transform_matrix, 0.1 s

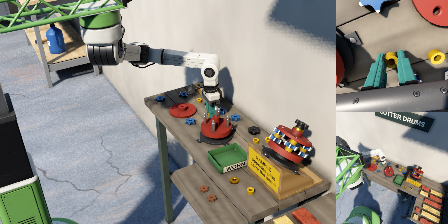R 779 24 23, 0 1 -100, 18 98 1, 23. Base. Camera -23 -1310 990, 34 78 -52, 90 -44 -7
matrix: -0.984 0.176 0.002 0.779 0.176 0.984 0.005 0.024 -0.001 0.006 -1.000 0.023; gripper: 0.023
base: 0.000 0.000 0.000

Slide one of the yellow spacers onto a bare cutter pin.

matrix: -0.989 0.151 -0.003 0.778 0.151 0.989 -0.002 0.018 0.002 -0.003 -1.000 0.065; gripper: 0.013
